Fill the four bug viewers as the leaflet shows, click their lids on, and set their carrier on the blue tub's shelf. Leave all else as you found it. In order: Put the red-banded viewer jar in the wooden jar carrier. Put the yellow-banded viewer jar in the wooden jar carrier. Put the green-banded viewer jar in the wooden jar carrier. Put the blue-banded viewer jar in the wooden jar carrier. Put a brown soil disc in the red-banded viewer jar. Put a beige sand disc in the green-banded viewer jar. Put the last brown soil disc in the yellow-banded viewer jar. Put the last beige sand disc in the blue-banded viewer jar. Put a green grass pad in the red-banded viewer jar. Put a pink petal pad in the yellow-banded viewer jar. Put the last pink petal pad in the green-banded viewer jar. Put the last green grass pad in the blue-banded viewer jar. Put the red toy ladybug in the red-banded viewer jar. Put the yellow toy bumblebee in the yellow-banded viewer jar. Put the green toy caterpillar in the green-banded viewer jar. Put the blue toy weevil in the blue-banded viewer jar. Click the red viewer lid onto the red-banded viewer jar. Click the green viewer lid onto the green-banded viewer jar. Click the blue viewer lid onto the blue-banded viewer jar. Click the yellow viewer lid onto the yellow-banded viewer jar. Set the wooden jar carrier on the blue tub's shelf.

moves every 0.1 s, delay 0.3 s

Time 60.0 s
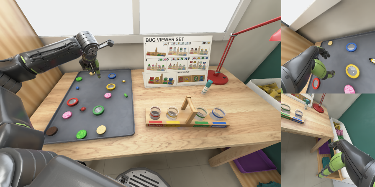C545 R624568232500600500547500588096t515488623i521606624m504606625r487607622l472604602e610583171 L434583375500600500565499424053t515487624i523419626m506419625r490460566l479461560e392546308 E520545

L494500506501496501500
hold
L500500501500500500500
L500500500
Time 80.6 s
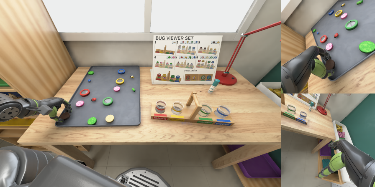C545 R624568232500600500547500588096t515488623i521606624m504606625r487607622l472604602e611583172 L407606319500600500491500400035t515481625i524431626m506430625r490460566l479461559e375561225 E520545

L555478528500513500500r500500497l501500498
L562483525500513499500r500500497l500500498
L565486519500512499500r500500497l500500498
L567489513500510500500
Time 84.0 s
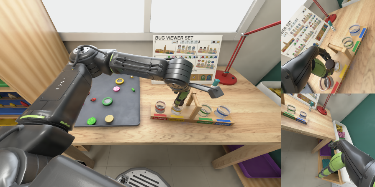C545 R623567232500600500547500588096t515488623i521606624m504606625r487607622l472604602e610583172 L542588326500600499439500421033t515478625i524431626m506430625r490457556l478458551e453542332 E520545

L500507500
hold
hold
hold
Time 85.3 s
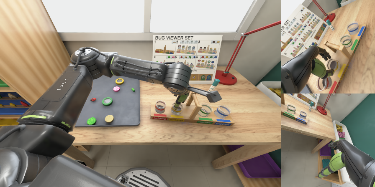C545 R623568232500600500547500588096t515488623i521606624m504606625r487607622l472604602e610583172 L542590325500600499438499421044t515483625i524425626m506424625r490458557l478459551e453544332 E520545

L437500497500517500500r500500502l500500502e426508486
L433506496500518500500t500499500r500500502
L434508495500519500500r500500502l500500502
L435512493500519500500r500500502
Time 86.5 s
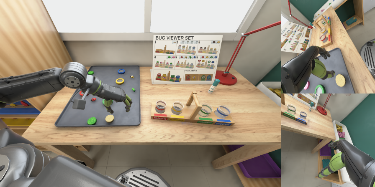C545 R624567232500600500547500588096t515488623i521606624m504606625r487607622l472604602e611583172 L472595317501600501402501480052t515487625i524419626m506419625r490460566l478461559e378553288 E520545

hold
L500500501500500500500
hold
hold
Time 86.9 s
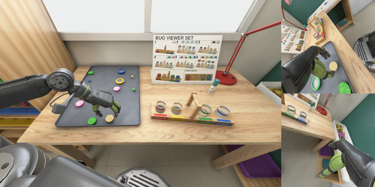C545 R624567232500600500547500588096t515488623i521606624m504606625r487607622l472604602e611583172 L461599315500600500400500491052t515487625i524419626m506419625r490460566l479461559e373552277 E520545

hold
hold
L501500501
hold
L501500501
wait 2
L500500501
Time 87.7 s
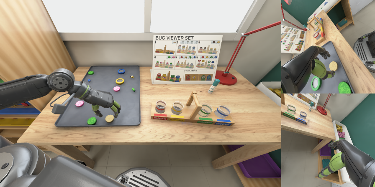C545 R624567232500600500547500588096t515488623i521606624m504606625r487607622l472604602e611583172 L461599315500600500400500491052t515487625i524419626m506419625r490460566l479461559e373552277 E520545

L500505501
L499513502
L498518502499500501500
L498519502
L499514501
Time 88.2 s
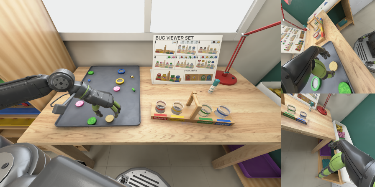C545 R624567232500600500547500588096t515488623i521606624m504606625r487607622l472604602e611583172 L461600315500600500400500491052t515487625i524419626m506419625r490460566l479461559e373552277 E520545

L500506501
hold
hold
Li499500500
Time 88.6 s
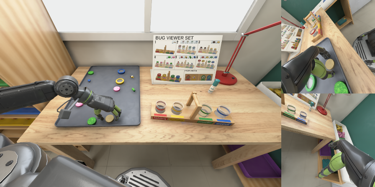C545 R624567232500600500547500588096t515488623i521606624m504606625r487607622l472604602e611583172 L461607316499600499400499491052t515487625i524419626m506419625r490460566l479461559e373552278 E520545

Lt500495500i500505500m500505500
L500499501
Li500505500m500505500
Lt500495500i500506500m500505500
Lt500496500i500506500m500505500
Lt500495500i500506500m500505500
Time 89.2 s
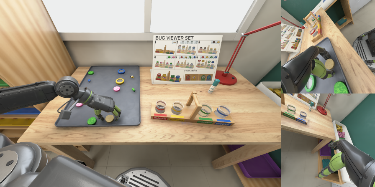C545 R624567232500600500547500588096t515488623i521606624m504606625r487607622l472604602e611583172 L461608316500600500400499492049t515486625i524421626m506422625r490460566l479461559e373552278 E520545

Lt500495500i500506500m500505500
Lt500499500i500502500m500501500
L501494501t500494499i499503499m500502499
L504485501t501490497i499504498m500503498r500500497l500500498
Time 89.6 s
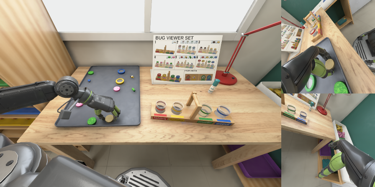C545 R624567232500600500547500588096t515488623i521606624m504606625r487607622l472604602e611583172 L461607316499600500400499491036t515480625i524429626m506428625r490460566l479461559e373552278 E520545

L514475503500499499500t501487497i499506498m500505498
L529468508500498499500r500500497l501500497
L544467511500497500500i499507499m500506499r500500497e524500551
Re499499499 L556471513499496500500r500500497l501499498e536495562
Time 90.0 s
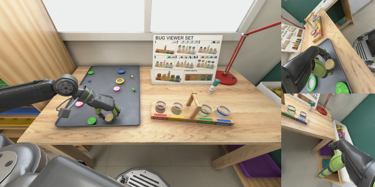C545 R624567232500600500547500588096t515488623i521606624m504606625r487607622l472604602e611583172 L461606316499600500400499491034t515479625i524431626m506430625r490460566l479461559e374552279 E520545

L562475513499495500500r500500497l500500498
L563476512500495500500
L563477509501496500500r500499497l500500498
L563478508501496499500
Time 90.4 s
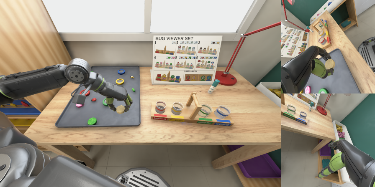C545 R624568232500600500547500588096t515488623i521606624m504606625r487607622l472604602e610583171 L479592320500600499401500487033t515478624i524431625m506430625r490460561l479461556e384552298 E520545

L564479506500495499500e563481534
L564481504500495499500r500499498l500499498e564480526
L565483502500496499500e565481519
L565485501500496499500
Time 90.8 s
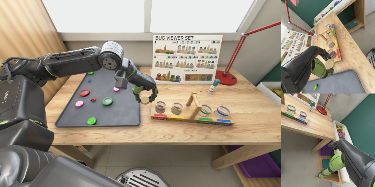C545 R624567232500600500547500588096t515488623i521606624m504606625r487607622l472604602e610583171 L507581324499600500402499480033t515478624i524431626m506430625r490459558l479460553e409547321 E520545

L565488500501495499500r499498499l500499499
L565493498501495499500
L565498496500496499500e565491494
L566503495500496499500
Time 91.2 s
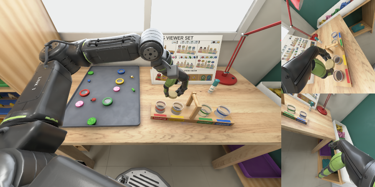C545 R623568232500600500547500588096t515488623i521606624m504606625r487607622l472604602e610583171 L535574325500600499404499474033t515478624i524431626m506430625r490459556l478460551e437538330 E520545

L565509495501496499500
L564516494501496499500
L557522494501496499500
L547527496501497499500e546512477
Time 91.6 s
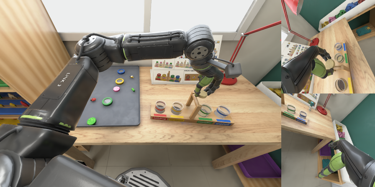C545 R623568232500600500547500588096t515488623i521606624m504606625r487607622l472604602e610583171 L561572324499600499405499468033t515478624i524431626m506430625r490457556l478459551e466534328 E520545

L533526498500498498500
L517521500500499498500
L505515501
hold
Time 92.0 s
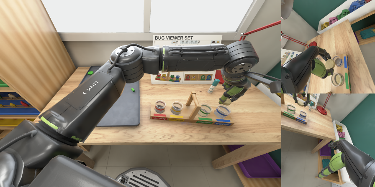C545 R623568232500600500547500588096t515488623i521606624m504606625r487607622l472604602e610583171 L587580320499600500407499463033t515478624i524431626m506430625r490457556l478459551e491539319 E520545

hold
hold
L499500501
hold
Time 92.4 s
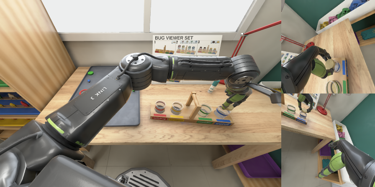C545 R623568232500600500547500588096t515488623i521606624m504606625r487607622l472604602e610583171 L595588320500600500408500462033t515478624i524431626m506430625r490457556l478459551e495542317 E520545

hold
hold
hold
L498499500
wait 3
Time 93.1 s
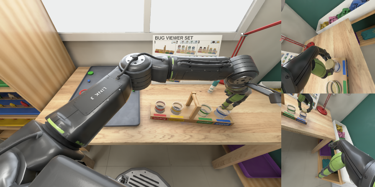C545 R623568232500600500547500588096t515488623i521606624m504606625r487607622l472604602e610583171 L594588320501600500408501461033t515478624i524431626m506430625r490457556l478459551e495543317 E520545

L499502499
L500506498
L500508499
L499507500
hold
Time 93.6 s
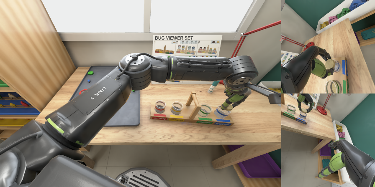C545 R623568232500600500547500588096t515488623i521606624m504606625r487607622l472604602e610583171 L594589320501600500408501461033t515478624i524431626m506430625r490457556l478459551e494543317 E520545

hold
hold
Lt501491499i499505499m500504498
Lt500497500i500502500m500502500
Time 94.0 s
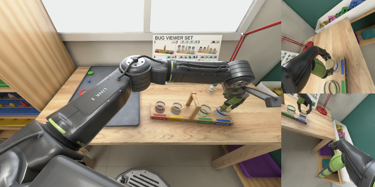C545 R623568232500600500547500588096t515488623i521606624m504606625r487607622l472604602e610583171 L594592320501600500408500462033t515478624i524431626m506430625r490457556l478459551e494544317 E520545

Lt500501500i500499500m500499500
L499498501t500503500i500497500m500496500
L496490502500499500500t500505500i500495500m500495500
L490480504500498500500t500509500i500489500m500490500r500502504l500500503
L476472510500496500500t500505500i500492500m500493500r500501504l500501503
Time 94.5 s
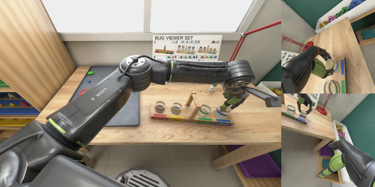C545 R623568232500600500547500588096t515488623i521606624m504606625r487607622l472604602e610583171 L594592320501600500408500461034t515479625i524430626m506430626r490457556l478459551e494544317 E520545

L462468516500494500500r500502507l501502506e468480516
L451470522500492500500r500500504l500501503e457479518
L445473525499491500500r500500503l500500502e452482517
L442478526499491501500r500500502l500500502e450486514
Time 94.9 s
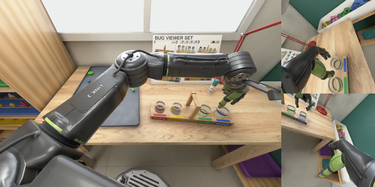C545 R623568232500600500547500588096t515488623i521606624m504606625r487607622l472604602e609583171 L589584322500600500409500458051t514487625i524421626m506420625r490458559l478459553e490540320 E520545

L441481526500490501500r500500502e449489511
L440486527500490501500r500500502e447495509
L439490529499490501500l501500501e447497505
L439496530499490501500r500501501l501500501e447501502
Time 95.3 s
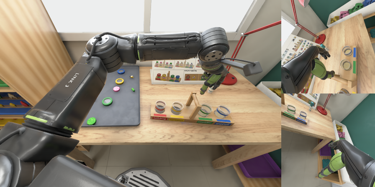C545 R623567232500600500547500588096t515488623i521606624m504606625r487607622l472604602e610583171 L567572332501600500415501447052t514487625i524420626m506420625r490459563l478460557e469532327 E520545

L439500530499490500500e448504499
L439503530500489500500
L439505530500490501500
L440508530499490501500
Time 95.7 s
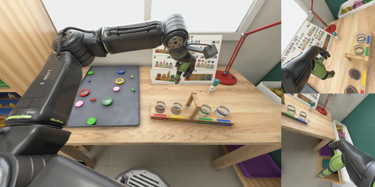C545 R623568232500600500547500588096t515488623i521606624m504606625r487607622l472604602e610583171 L541568344501600500424501435052t514487625i524420626m506420625r490459565l479461559e445531329 E520545

L441510530499490501500e456510487
L441511530500490501500e459510485
L441512530500490500500e462513484
L441514531500490500500e466511483
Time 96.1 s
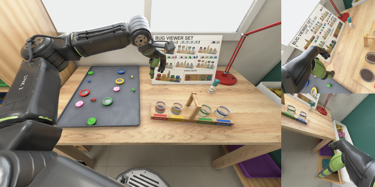C545 R623568232500600500547500588096t515488623i521606624m504606625r487607622l472604602e610583171 L515571357501600500436500423052t514487625i524420626m506420625r490460566l479461559e423536326 E520545

L441514531500490501500
L442513530500490501500
L442515530500490500500
L442515530500490500500
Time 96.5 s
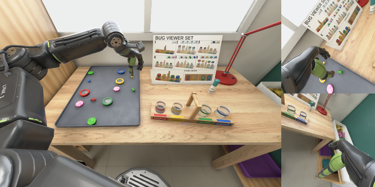C545 R624568232500600500547500588096t515488623i521606624m504606625r487607622l472604602e610583171 L489576370500600500448500415052t514487625i524420626m506420625r490460566l479461559e406541319 E520545

L442515530500490500500
L442515530501490500500e488505490
L442515530501490501500e492503493
L442515530500490501500e495503495
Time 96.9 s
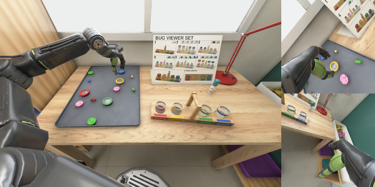C545 R624568232500600500547500588096t515488623i521606624m504606625r487607622l472604602e610583171 L467582382500600500460500408052t514487625i524420626m506420625r490460566l479461559e396546312 E520545

L442516530500490500500
L443515530501490500500
L444515529501490501500
L450513527501491501500
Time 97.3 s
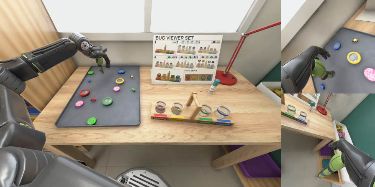C545 R624567232500600500547500588096t515488623i521606624m504606625r487607622l472604602e610583171 L438589396500600499476499403052t514487625i524420626m506420625r490460566l479461559e392548309 E520545

L457512523500492501500
L469508517500494500500
L482504511501497500500
L492502505
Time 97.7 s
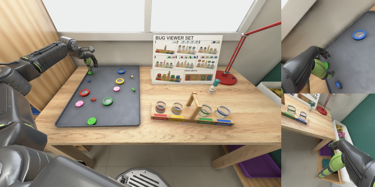C545 R624567232500600500547500588096t515488623i521606624m504606625r487607622l472604602e611583171 L414596409500600500490500400052t514487625i524420626m506420625r490460566l479461559e395551311 E520545

hold
hold
hold
hold
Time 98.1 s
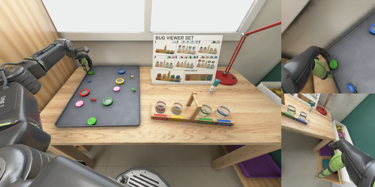C545 R624567231500600500547500588096t515488623i521606624m504606625r487607622l472604602e611583171 L404599414500600500496500400052t514487625i524420626m506420625r490460566l479461559e399552314 E520545

L502499501
hold
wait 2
L500509501
L500518503
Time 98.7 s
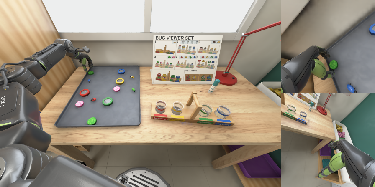C545 R624567231500600500547500588096t515488623i521606624m504606625r487607622l472604602e611583171 L404599414500600500496500400052t514487625i524420626m506420625r490460566l479461559e399552315 E520545

L500521503
L500518502
L500511501
hold
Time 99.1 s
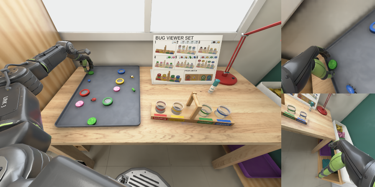C545 R624567232500600500547500588096t515488623i521606624m504606625r487607622l472604602e610583171 L404601414500600500496500400052t514487625i524420626m506420625r490460566l479461559e400554315 E520545

L501499500
hold
Lt501495500i500505500m500505500
hold
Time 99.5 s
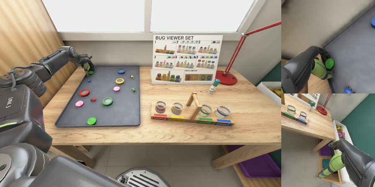C545 R624567231500600500547500588096t515488623i521606624m504606625r487607622l472604602e611583171 L404608415500600500496500400052t514487625i524420626m506420625r490460566l479461559e400556316 E520545

Lt500495500i500505500m500505500
Lt500496500i500506500m500505500
Lt500496500i500506500m500505500
Lt500496500i500506500m500505500
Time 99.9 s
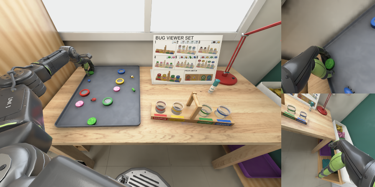C545 R624567231500600500547500588096t515488623i521606624m504606625r487607622l472604602e611583171 L404608415500600500496500400045t515484625i524423626m506423625r490460566l479461559e400556316 E520545

Lt500495500i500507500m500505500
Lt500499500i500502500m500501500
L500498500t500494499i499503499m500502499
L501489500t501489497i499504498m500503498r500500497l500500498e499491501
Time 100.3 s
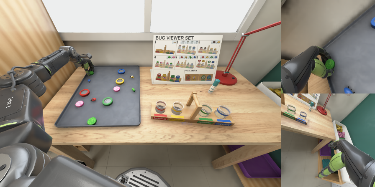C545 R624567231500600500547500588096t515488623i521606624m504606625r487607622l472604602e611583171 L404608415500600500496500400035t515480625i524430626m506429626r490460566l479461559e400556316 E520545

L503479498t501487497i499506498m500505498e497487498
L512473491500502500500r500500497l501500497e490488492
L524472483499504500500i499508499m500506499r500500497
L537476473499507500500l501499498
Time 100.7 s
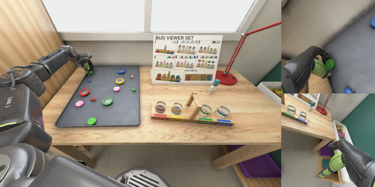C545 R624567231500600500547500588096t515488623i521606624m504606625r487607622l472604602e611583171 L404606415500600500496500400033t515479625i524431626m506430625r490460565l479461559e400554315 E520545

L547482466500509500500r500500497l500500498
L552487463500510500500
L554490462499510500500t501488498i499507498r500499497l500500498
L554492462499510499500
